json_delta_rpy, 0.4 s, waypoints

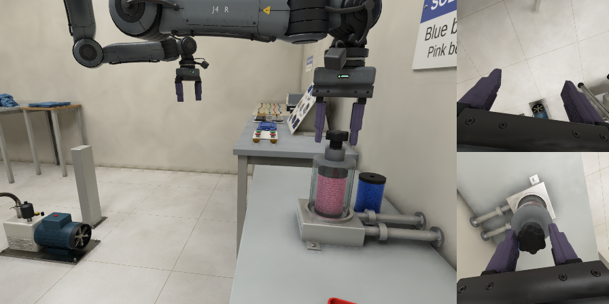R 453 -533 196, 0 0 -100, -68 74 0, 49. L 409 220 220, 1 -5 -100, -90 -43 1, 94. Base. Camera 67 -870 297, 42 87 -27, 90 -43 0

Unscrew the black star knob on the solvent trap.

{"right": {"position": {"x": 0.9, "y": -0.1, "z": -0.9}, "rotation": {"roll": -0.4, "pitch": 0.0, "yaw": -49.3}, "grip": 0.53}, "left": {"position": {"x": 0.4, "y": -0.6, "z": 0.4}}}
